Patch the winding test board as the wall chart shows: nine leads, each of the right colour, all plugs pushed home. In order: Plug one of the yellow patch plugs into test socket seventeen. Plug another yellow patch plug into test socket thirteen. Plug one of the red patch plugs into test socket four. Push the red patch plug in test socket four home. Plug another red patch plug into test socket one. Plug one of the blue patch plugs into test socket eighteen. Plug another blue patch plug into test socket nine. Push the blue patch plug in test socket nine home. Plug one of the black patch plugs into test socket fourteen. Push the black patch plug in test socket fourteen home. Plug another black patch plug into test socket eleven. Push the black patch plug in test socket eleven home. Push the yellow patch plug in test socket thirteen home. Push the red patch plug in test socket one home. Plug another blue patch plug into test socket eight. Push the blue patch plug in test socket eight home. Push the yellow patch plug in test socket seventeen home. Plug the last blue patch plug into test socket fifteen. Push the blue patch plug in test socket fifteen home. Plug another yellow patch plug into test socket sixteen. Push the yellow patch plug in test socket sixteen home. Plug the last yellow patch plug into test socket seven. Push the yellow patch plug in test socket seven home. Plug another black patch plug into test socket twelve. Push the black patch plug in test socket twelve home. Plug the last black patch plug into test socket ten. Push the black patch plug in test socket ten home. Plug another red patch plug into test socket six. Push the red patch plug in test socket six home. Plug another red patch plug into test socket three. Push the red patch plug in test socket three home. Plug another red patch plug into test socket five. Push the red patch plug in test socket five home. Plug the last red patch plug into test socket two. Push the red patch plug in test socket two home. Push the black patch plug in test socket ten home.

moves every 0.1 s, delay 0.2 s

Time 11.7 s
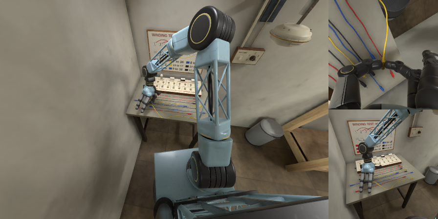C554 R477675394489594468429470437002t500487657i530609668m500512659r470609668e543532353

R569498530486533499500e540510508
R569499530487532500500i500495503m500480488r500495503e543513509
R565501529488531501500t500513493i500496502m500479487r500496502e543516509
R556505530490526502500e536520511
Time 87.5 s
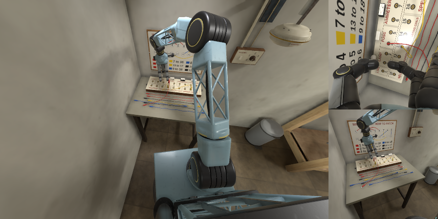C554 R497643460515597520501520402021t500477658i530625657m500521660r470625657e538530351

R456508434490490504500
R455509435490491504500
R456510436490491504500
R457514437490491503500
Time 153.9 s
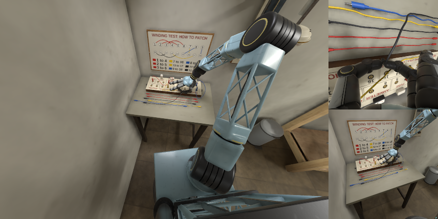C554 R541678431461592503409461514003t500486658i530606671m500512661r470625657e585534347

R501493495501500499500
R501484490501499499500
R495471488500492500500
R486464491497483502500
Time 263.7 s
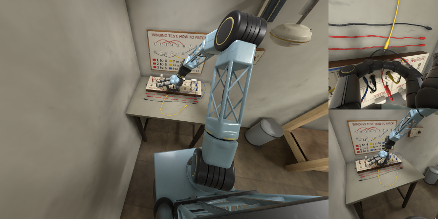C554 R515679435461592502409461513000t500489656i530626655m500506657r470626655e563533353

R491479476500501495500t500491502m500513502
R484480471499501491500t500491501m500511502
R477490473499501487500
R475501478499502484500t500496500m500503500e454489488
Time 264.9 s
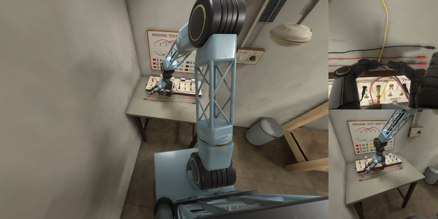C554 R501676417492600502402492518019t500478658i530625657m500520660r470625656e535522342

R499522500499499500500
R499531500
R500533500500499500500
R500528499
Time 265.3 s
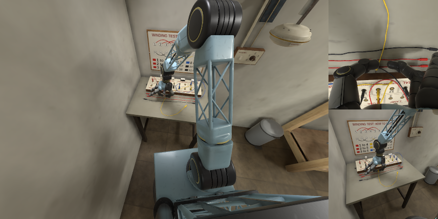C554 R501684417493600501402493517016t500479658i530625657m500518660r470625656e535527346

R500521500
R500511499
R499507500
Rt500497502i500499501m500498499r500499501
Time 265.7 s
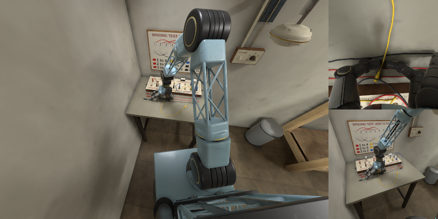C554 R501692417493600501402493517014t500481655i530625657m500518660r470625656e533531351

Rt500499502i500496504m500495499r500495504
Rt500502501i500493506m500492497r500493506
Rt500506499i500492507m500486493r500492506
R498504500t500511497i500492506m500481489r500492506
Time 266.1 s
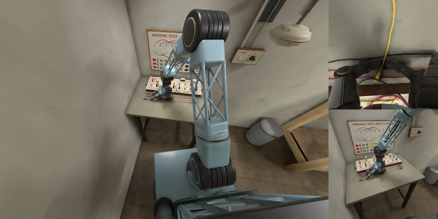C554 R501692417493600501402493517010t500481654i530621661m500514658r470621660e533531351

Rt500511497i500493505m500484491r500492506
Rt500510498i500492506m500487494r500492505
Rt500510497m500487494r500492505
Rt500511497i500492506m500486493r500492505
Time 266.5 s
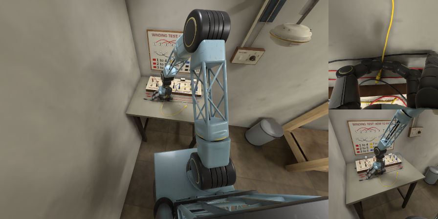C554 R501692417492600501402492517000t500486653i530617664m500505654r470613666e534531352

Rt500511496i500492506m500485492r500492505
Rt500512495m500484491r500492505
Rr500492505
Rm500483490r500492505
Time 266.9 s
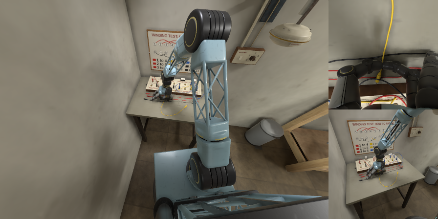C554 R501692417491600501402491517000t500487655i530614666m500506656r470607669e534531351

Rt500512494r500492505
Rr500492505
R501501499r500492505
R500496498
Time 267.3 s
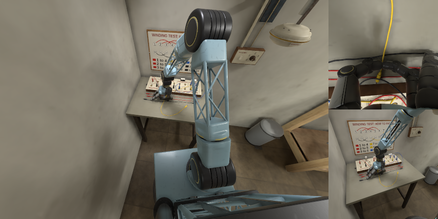C554 R501692417491600502402491517000t500488655i530613667m500506657r470606671e535531351

R499492496t500513493m500482489r500494503
R497489492
R494491486m500481488r500497501
R492492482r500497501
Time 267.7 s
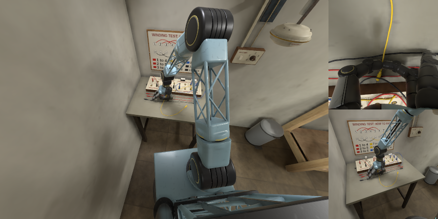C554 R500689416492600501402492517000t500488656i530609670m500506658r470600674e534528348

R491490480r500496502
R492487480t500513492
R493485482
R494486485
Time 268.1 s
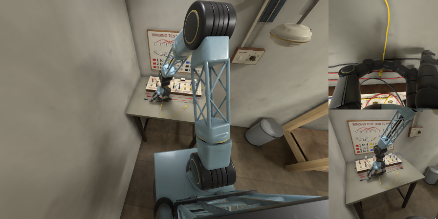C554 R497684407492600501402492517000t500488657i530608670m500506658r470596676e532523342

R496492492
hold
hold
hold
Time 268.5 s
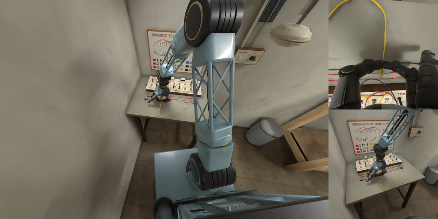C554 R495681403493600501402492517000t500488657i530608670m500506658r470595676e532520338

hold
R496499498500494500500
R492498496500487500500
R488497495500481500500
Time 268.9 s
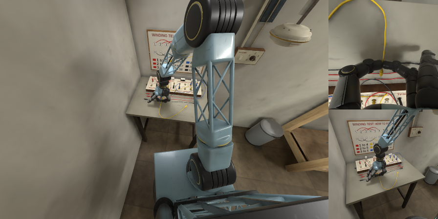C554 R495681403493600501402492516000t500488657i530608670m500506658r470595677e532520338

R484496494500476500500
R482496493500474500500
R482496492500473500500m500480487
R482497493500473500500
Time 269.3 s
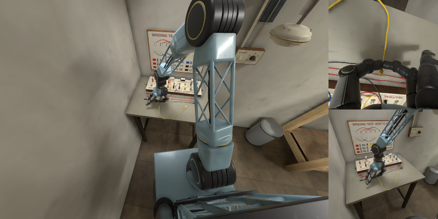C554 R489679401493600499401492485000t500488657i530608670m500506658r470595677e533521339

R482498493500473500500
R482500493500474500500
R481501493500475500500e495506506
R480502494500475500500
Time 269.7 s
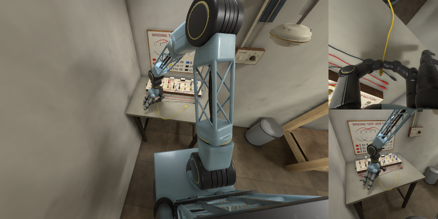C554 R481678397494600496416493446000t500488657i530608670m500506658r470595677e534522341

R480503494500476500500
R481504494499476500500
R482505495500476500500
R485509495500478500500
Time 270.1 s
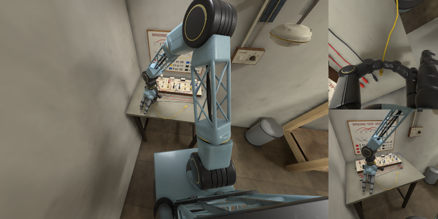C554 R472679395496600494442493419000t500488657i530608670m500506658r470595677e532525345

R489513494500482500500
R496516496500490501500
R501517497500496501500
R504516498
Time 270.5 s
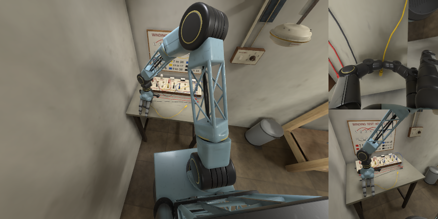C554 R467685392498600492469492405000t500488657i530608670m500506658r470595677e530530349

R504514499
R503509499
hold
hold
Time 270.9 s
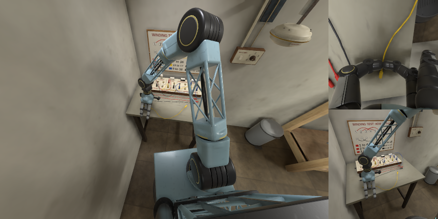C554 R468691391498600492470492405000t500488657i530608670m500506658r470595676e530533352

hold
hold
Rt500509494i500503498m500486491r500504498
R500499500t500499499i500505496m500499498r500511494
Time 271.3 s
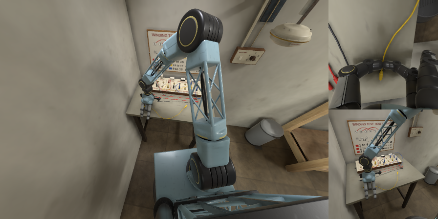C554 R468691391498600492470492405000t500488657i530608670m500506658r470596676e530532352

Rt500491501i500513489m500512502r500523486
Rt500489501m500514502r500520487
Rt500489501i500513490m500515502r500515489
Rt500494501i500509493m500507501r500510492
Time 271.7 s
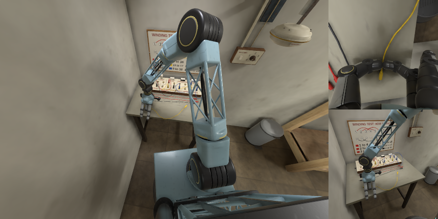C554 R468690392498600492470492405010t500482657i530614666m500515659r470615665e530532352

Rt500498500i500508494m500502500
Rm500499500
Rt500501500i500503497
hold
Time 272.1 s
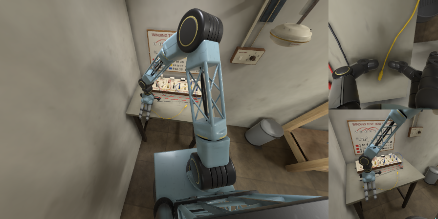C554 R468690391498600492470492405022t500477658i530622659m500522660r470624658e530532352

Ri500503497
R500499500
R500492500i500504496
R499482501
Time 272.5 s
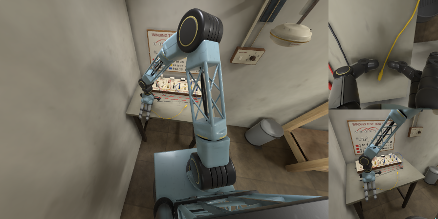C554 R468690391498600492470492405021t500477658i530622660m500521660r470625657e530532352

R489474504500502500500
R477471508500503500500i500504496
R474476509500503499500
R479484507500503499500
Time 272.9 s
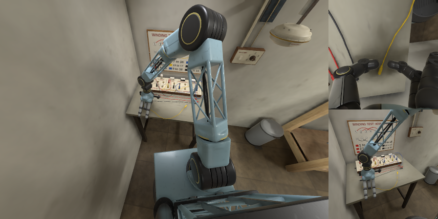C554 R465682393497600493468492405020t500477658i530622660m500521660r470625657e529529348

R488492505
hold
hold
hold
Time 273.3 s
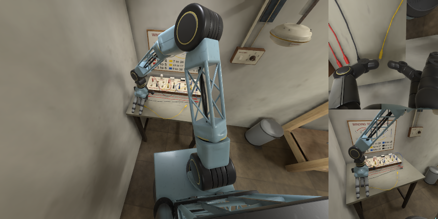C554 R457676396498600493465493407020t500477658i530622660m500521660r470625657e527529348

R501510500500505501500t500501500i500503497m500499500
R501521500500509501500m500498499
R500530501500511500500t500503499i500501499m500495498r500497502
R500532500500511500500t500500499i500503497m500499500r500500499
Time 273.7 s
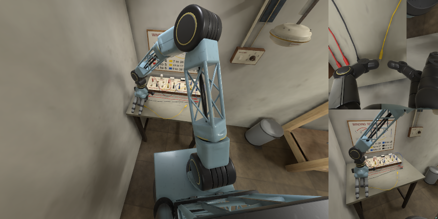C554 R458680396497600493459492409019t500478658i530621660m500520660r470625657e526531349

R500529500500508500500t500502499i500502498m500497499r500498501
R500521500t500500501i500504496m500501501r500502498
R500511500i500505496
hold
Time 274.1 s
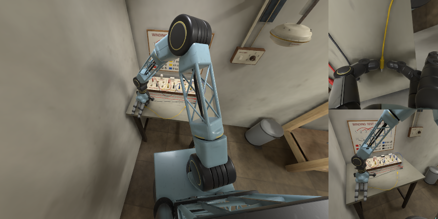C554 R458692396497600493449492415014t500480655i530620661m500517659r470623658e521536354

Rt500498503i500504497m500499500r500500501
Rt500500502i500498502m500496499r500497503
Rt500501501i500493506m500493498r500493506
Rt500506499i500492506m500487494r500491507
